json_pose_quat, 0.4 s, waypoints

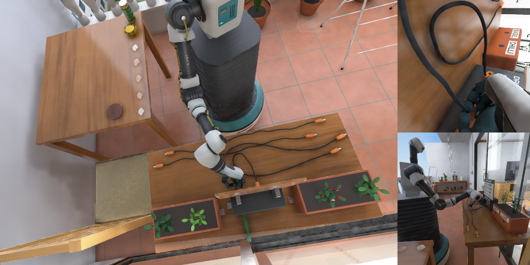R 676 -316 40, 70 -31 -64, 30 94 -14, 0, tips 20 40 99, 20 52 100, 7 45 63, -10 43 56, -22 42 51. Base. Camera 749 -345 1020, -36 1 -93, 46 87 -17
{"arm": {"position": [0.676, -0.316, 0.040], "rotation": [0.404, 0.108, 0.900, -0.126], "gripper": 0.000, "thumb": [0.020, 0.040, 0.099], "index": [0.020, 0.052, 0.100], "middle": [0.007, 0.045, 0.063], "ring": [-0.010, 0.043, 0.056], "little": [-0.022, 0.042, 0.051]}, "base": [0.000, 0.000, 0.000]}

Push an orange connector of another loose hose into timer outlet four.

{"arm": {"position": [0.681, -0.317, 0.045], "rotation": [0.405, 0.110, 0.899, -0.125], "gripper": 0.006, "thumb": [0.017, 0.030, 0.107], "index": [0.017, 0.064, 0.108], "middle": [0.006, 0.045, 0.071], "ring": [-0.010, 0.041, 0.065], "little": [-0.021, 0.039, 0.059]}}
